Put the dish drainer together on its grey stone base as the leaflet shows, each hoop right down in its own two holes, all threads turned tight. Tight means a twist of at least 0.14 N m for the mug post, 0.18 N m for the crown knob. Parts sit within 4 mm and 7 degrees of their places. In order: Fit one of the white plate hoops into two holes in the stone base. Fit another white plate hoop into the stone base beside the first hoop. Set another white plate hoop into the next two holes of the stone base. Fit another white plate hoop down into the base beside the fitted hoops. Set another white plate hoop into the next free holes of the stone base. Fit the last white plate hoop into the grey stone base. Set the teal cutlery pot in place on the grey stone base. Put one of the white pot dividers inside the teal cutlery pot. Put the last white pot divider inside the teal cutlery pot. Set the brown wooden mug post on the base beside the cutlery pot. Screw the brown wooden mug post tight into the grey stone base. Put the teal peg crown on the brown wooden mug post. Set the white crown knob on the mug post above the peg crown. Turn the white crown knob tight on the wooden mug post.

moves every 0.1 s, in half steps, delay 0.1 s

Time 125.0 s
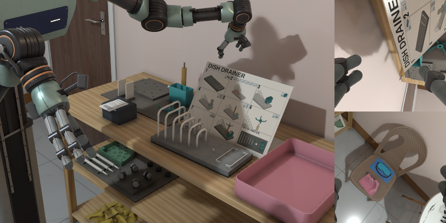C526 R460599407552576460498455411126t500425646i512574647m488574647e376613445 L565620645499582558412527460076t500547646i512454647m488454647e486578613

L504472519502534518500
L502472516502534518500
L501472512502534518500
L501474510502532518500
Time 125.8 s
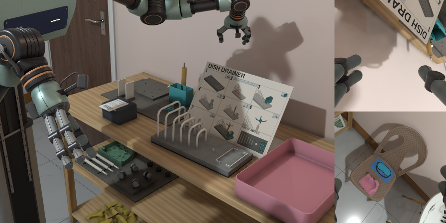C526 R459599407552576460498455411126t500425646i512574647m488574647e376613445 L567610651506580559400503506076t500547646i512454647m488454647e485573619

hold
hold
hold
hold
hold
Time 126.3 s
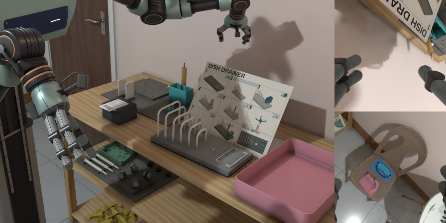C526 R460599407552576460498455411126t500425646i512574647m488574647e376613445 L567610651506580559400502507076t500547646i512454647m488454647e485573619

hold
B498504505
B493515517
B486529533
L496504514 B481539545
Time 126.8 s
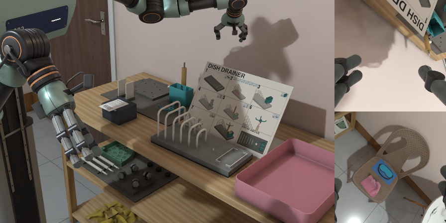C526 R464600412553576463501456410126t500425646i512574647m488574647e378613447 L563609658504580560400502504076t500547646i512454647m488454647e483573624

B479542548
B482536540
B489523526
hold
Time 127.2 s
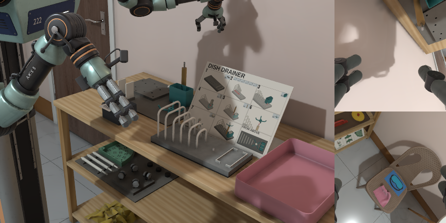C526 R478598447558575468512454412126t500425646i512574647m488574647e389613465 L546611704496581559400502491076t500547646i512454647m488454647e470573654

hold
hold
hold
hold
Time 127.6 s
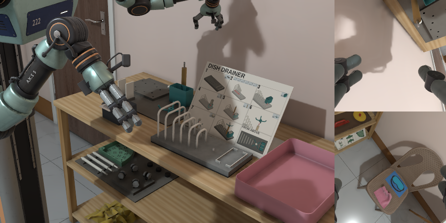C526 R479601441558576470513455411126t500425646i512574647m488574647e390612465 L545608699496580560400502491076t500547646i512454647m488454647e469573657

hold
hold
hold
hold
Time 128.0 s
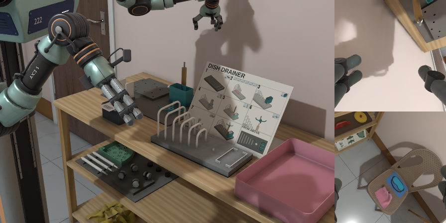C526 R479599446558575469513454412126t500425646i512574647m488574647e391613468 L545610704496581559401502490076t500547646i512454647m488454647e469573658

hold
R496502498 L496500500
R497510506e505516509 L495514506e502514498
R497524508e506532505 L495530507e502530498
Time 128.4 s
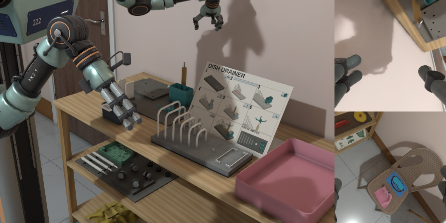C526 R479600444558576470512455412126t500425646i512574647m488574647e391613468 L545610702496580560400502490076t500547646i512454647m488454647e469573657

R496542502e500542502 L496542502e502544496
R498552496e494544503 L498548498e503546494
R497552494e494544503 L499548494e503546494
R496542496e500542502 L496538496e502542496
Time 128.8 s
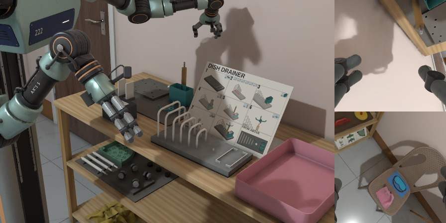C526 R479610445558576470513455412126t500425646i512574647m488574647e390621469 L545620702496580559400502490076t500547646i512454647m488454647e469581657

R496536500e504542500 L496534500e502542498
R496538502e504542502 L496538502e502542498
R498538500e504542500 L496538500e502542498
R498538498e504540498 L496536498e502542498
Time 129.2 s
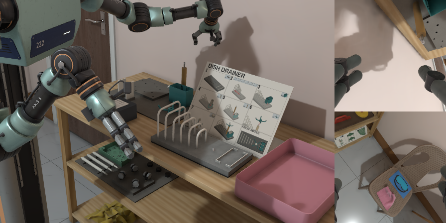C526 R479619445558576470513455412126t500425646i512574647m488574647e390630469 L545629702496580559400502490076t500547646i512454647m488454647e469590657

R496532498e508540497 L496528498e502538498
R496520498e511530495 L496516498e504528498
hold
hold
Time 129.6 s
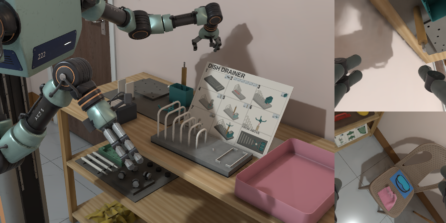C526 R479624445558576469513455412126t500425646i512574647m488574647e391638468 L545635702496580560400502490076t500547646i512454647m488454647e469598657

hold
hold
hold
L500504500499512508500
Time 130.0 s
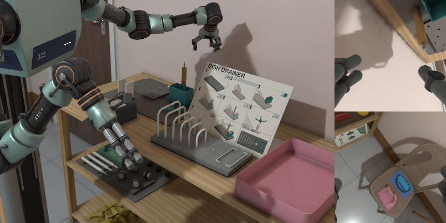C526 R479624445558576469513455412126t500425646i512574647m488574647e391638468 L545635702496580559400502490076t500547646i512454647m488454647e469598657

L502510500496524518500
L500512500494528521500
L500512502494530521500
L498510502494530521500
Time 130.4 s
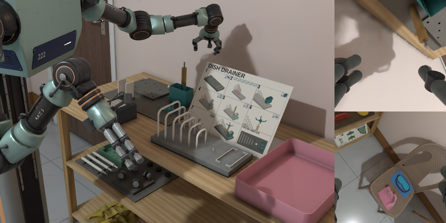C526 R479624445558576469513455412126t500425646i512574647m488574647e391638468 L545637702495582558401489507076t500547646i512454647m488454647e470598656

L496508500494530521500
L494506497494532521500
L494506497492532521500
L492504499492530521500
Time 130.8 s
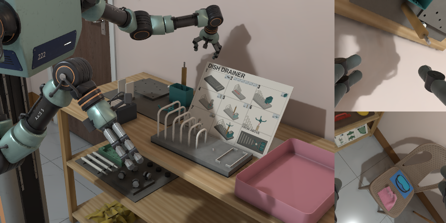C526 R479624445558576470513455412126t500425646i512574647m488574647e391638468 L545640702495584555408474530076t500547646i512454647m488454647e470598656

L492504499492530521500
L490502499490530521500
L490502497490530519500
L488502497490530519500
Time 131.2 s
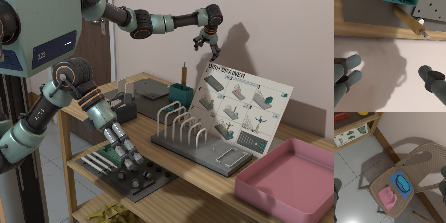C526 R479624445558576469513455412126t500425646i512574647m488574647e391638468 L544641702493587550423464552076t500547646i512454647m488454647e470597656

L486502496490532519500
L486500496488532519500
L487500494488530519500
L487502494488530517500
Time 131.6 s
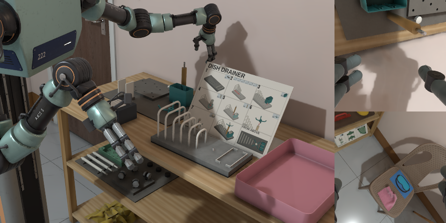C526 R479624445558576469513455412126t500425646i512574647m488574647e391638468 L542642702492589544443459571076t500547646i512454647m488454647e469596658

L485504494488532517500
L484504496488532517500
L482504496486532517500
L483504494486532515500
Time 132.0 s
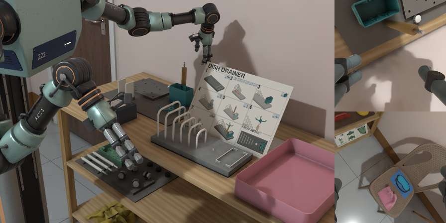C526 R479624445558576469513455412126t500425646i512574647m488574647e391638468 L539644701490592538467461586076t500547646i512454647m488454647e468595660

L483506494488532515500
L483510494488534515500
L483512494486534513500
L483514494486534513500
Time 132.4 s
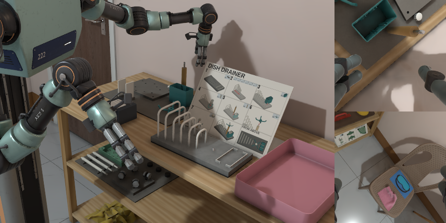C526 R479624445558576469513455412126t500425646i512574647m488574647e391638468 L536646700488594532494467594076t500547646i512454647m488454647e466595662

L481516494486532513500
L481520494486532513500
L481524494487534511500
L478528496487534511500
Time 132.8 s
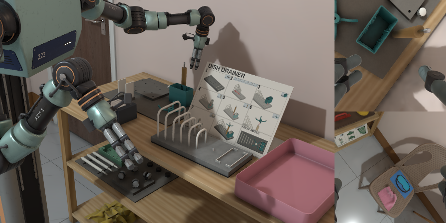C526 R479624445558576469513455412126t500425646i512574647m488574647e391638468 L533651698487596526520477595076t500547646i512454647m488454647e464594664

L476532497487534511500
L476536497485534508500
L474544499485536508500
L470552503487536507500
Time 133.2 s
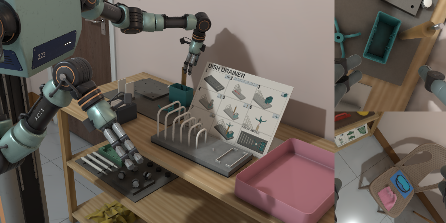C526 R479624445558576470513455412126t500425646i512574647m488574647e391638468 L529659698485597519545489589076t500547646i512454647m488454647e461595665

L468558502487536505500
L467556504489532505500
L469552505492526503500
L479530504496514502500
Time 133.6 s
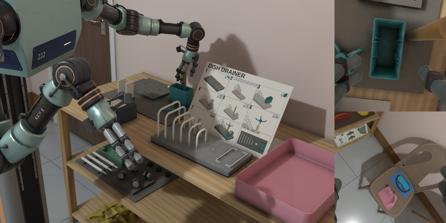C526 R479624445558576469513455412126t500425646i512574647m488574647e391638468 L522671699485598514566499575076t500547646i512454647m488454647e457597667

L492506501498504500500
hold
L498496498500500500500
hold
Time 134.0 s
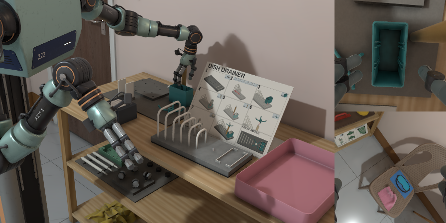C526 R479624445558576469513455412126t500425646i512574647m488574647e391638468 L521674699486598514569500573076t500547646i512454647m488454647e455598667

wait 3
L496498500
L498498502
hold
hold
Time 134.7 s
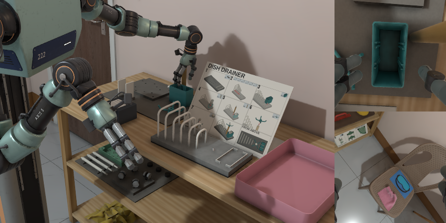C526 R479624445558576469513455412126t500425646i512574647m488574647e391638468 L521674700485598514569500573076t500547646i512454647m488454647e456599666

L496496498
hold
L494508499
L490528499
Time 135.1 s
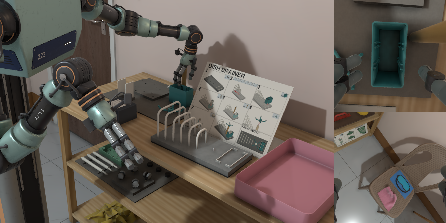C526 R479624445558576469513455412126t500425646i512574647m488574647e391638468 L521674699485598514569500573076t500547646i512454647m488454647e456598667

L488542501
L490544503
L489546505
L489546505
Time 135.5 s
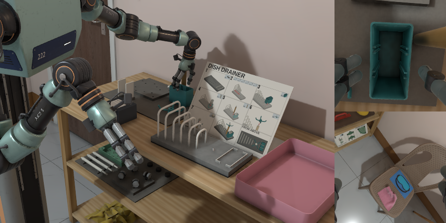C526 R479624445558576469513455412126t500425646i512574647m488574647e391638468 L519682700485598513569500573076t500547646i512454647m488454647e457602664

L492534503
L496514502
hold
hold
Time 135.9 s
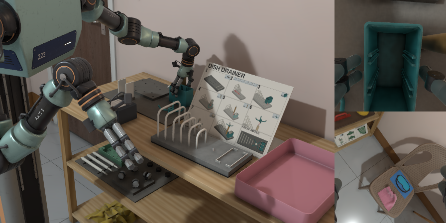C526 R479624445558576470513455412126t500425646i512574647m488574647e391638468 L518690701485598513569500573076t500547646i512454647m488454647e459605660

Lt500496500i500505500m500505500
hold
Lt500496500
Lt500496500i500505500m500505500
Lt500496500i500505500m500505500
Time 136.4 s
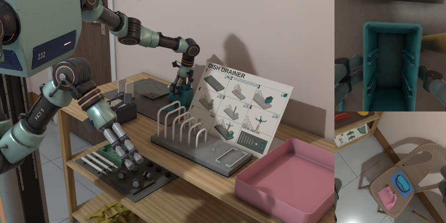C526 R479624445558576469513455412126t500425646i512574647m488574647e391638468 L518690701485598514569500573068t500543646i512458647m488458647e459605660

Lt500495500i500505500m500505500
Lt500495500i500505500m500505500
Lt500495500i500505500m500505500
Lt500495500i500505500m500505500
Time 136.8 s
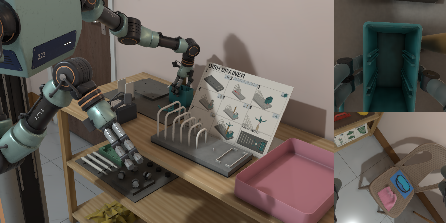C526 R479624445558576469513455412126t500425646i512574647m488574647e391638468 L518690701485598514569500573058t500538646i512463647m488463647e459605660

Lt500497499i500502499m500502499
Lt500491498i500506499m500506499
Lt500485497i500511498m500511498
Lt500484497i500512498m500512498
Lt500484497i500513498m500513498
Li500513498m500513498
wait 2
L494470499
L490444499504496498500
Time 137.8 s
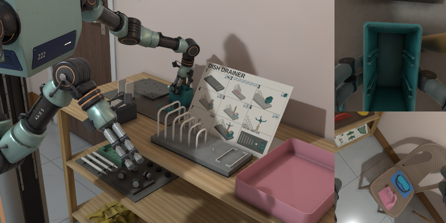C526 R479624445558576469513455412126t500425646i512574647m488574647e391638468 L518690701485598514569500573053t500535645i512466647m488466647e459605660

L481438490516488500500
L471448475526482503500
L467458454528478503500
L469462436526474499500
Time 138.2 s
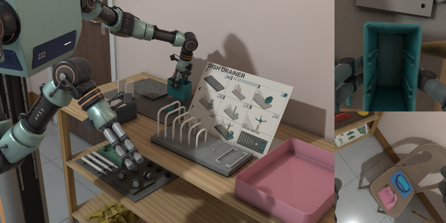C526 R479624445558575469512455412126t500425646i512574647m488574647e391638468 L515679699484596523563492577053t500535645i512466647m488466647e450599669

L469464416523472495500
L471464404519470492500
L474464396513468489500
L480462395508466485500
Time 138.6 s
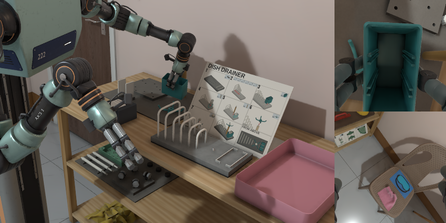C526 R479624445558576469513455412126t500425646i512574647m488574647e391638468 L509672683481591536547476585053t500535645i512466647m488466647e445594674

L489460402502464482500
L498458411500464480500
L505458420498466480500
L508458428496466481500
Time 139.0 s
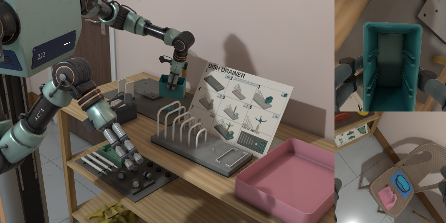C526 R479624445558576469512455412126t500425646i512574647m488574647e391638468 L506664662483592535520469593053t500535645i512466647m488466647e445594674

L514456433492466481500
L517458440492468479500
L520456444492468479500
L522458448490468481500
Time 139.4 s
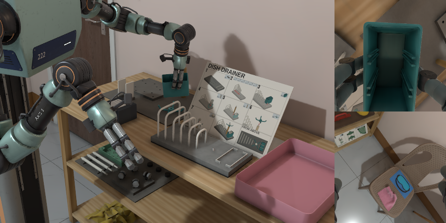C526 R479624445558576469513455412126t500425646i512574647m488574647e391638468 L510655647490595528493471596053t500535645i512466647m488466647e447596672

L524458452490468483500
L523460456488468483500
L527458459488468483500
L528458463488468483500
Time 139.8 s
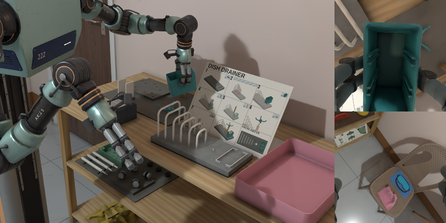C526 R479624445558576469513455412126t500425646i512574647m488574647e391638468 L515647637497598519467481592053t500535645i512466647m488466647e451598669

L528460463486468482500
L528462465486468484500
L528464469486468484500
L527464471485466486500
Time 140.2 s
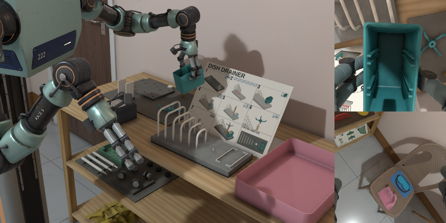C526 R479624445558576469513455412126t500425646i512574647m488574647e391638468 L522639629506599509444495583053t500535645i512466647m488466647e455599667

L529464473485466486500
L529466473485468486500
L527470475483468486500
L527470477483466488500
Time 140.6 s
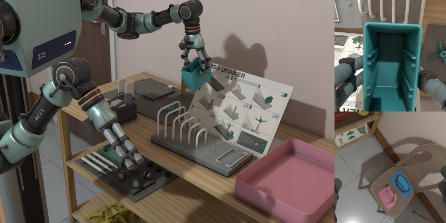C526 R479624445558576469513455412126t500425646i512574647m488574647e391638468 L529632623514599501426510566053t500535645i512466647m488466647e458601663

L526472481483466490500
L527474479483466490500
L526478481483466490500
L524482483483466490500
